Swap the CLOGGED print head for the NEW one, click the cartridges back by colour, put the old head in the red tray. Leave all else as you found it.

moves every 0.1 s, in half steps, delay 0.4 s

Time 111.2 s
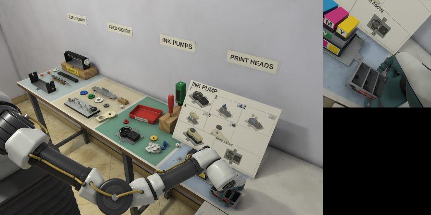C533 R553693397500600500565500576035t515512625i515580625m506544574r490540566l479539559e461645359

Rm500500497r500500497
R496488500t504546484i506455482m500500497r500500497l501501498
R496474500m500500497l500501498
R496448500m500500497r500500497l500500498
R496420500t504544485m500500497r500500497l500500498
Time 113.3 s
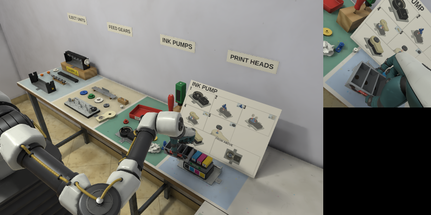C533 R506666431500600500546500589032t515516624i514579625m507545563r490542556l478542551e457637342

R443498592500488500500
R451498599500486500500
R455498610500486500500
R462496620500486500500
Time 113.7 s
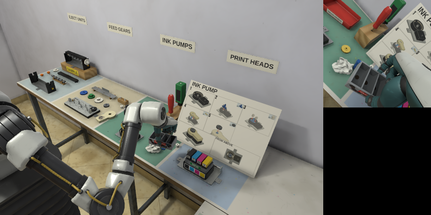C533 R492665447500600500539500592032t515516624i514579625m507545563r490542556l478542551e450663369

R466496623500486500500
R473496623500486500500t502543485r500501499
R477496623500486500500
R481496621499486498500
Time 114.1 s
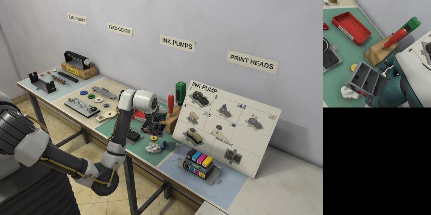C533 R483666468500600500530500595032t515516624i514579625m507545563r490542556l478542551e437672405

R481496621501486497500
R479496622502488499500
R480496624502490499500
R481504621502490499500
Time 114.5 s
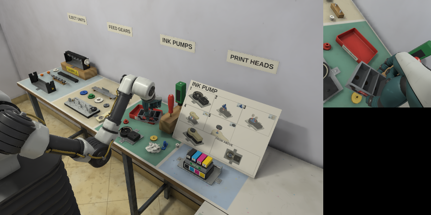C533 R479666492499600499521501598032t514516624i514580625m507545563r490543556l478542551e427664429

R482512619502490499500
R485540594502492499500
R489568565502494499500
R495578532
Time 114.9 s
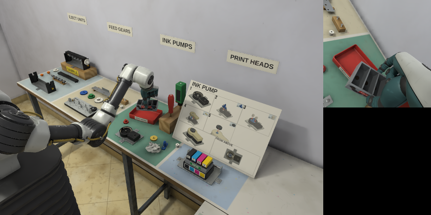C533 R475666516499600499513501599032t514516624i514580625m507545563r490543556l478542551e423652443

R499562512
R500536500504500500500
hold
R499502498
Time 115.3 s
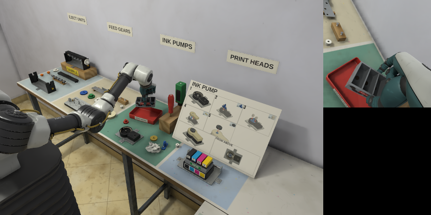C533 R472675530500600498507502600031t514516624i514580625m507545563r490543556l478542551e422645448

hold
hold
hold
hold
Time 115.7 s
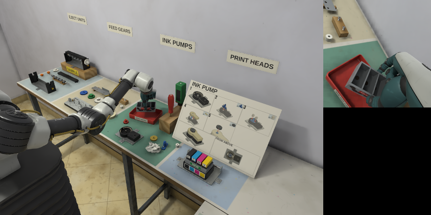C533 R472682531500600500507500600031t514516624i514580625m507545563r490543556l478542551e422647447

R499496498t505543485
hold
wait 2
R493510499500502500500
R489526501499502503500
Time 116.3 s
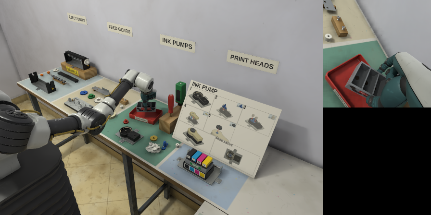C533 R473682531500600500507500600032t514516624i514580625m507545563r490543556l478542551e422647447

R489538501
R494538501
R497530499
R496520497
hold
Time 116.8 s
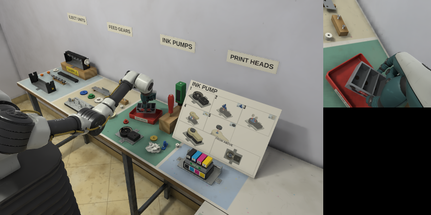C533 R472686531498600500508500600032t514516624i514580625m507545563r490543556l478542551e422648447

hold
hold
R497498499t502523495i503474495
Rt500501500i500499500
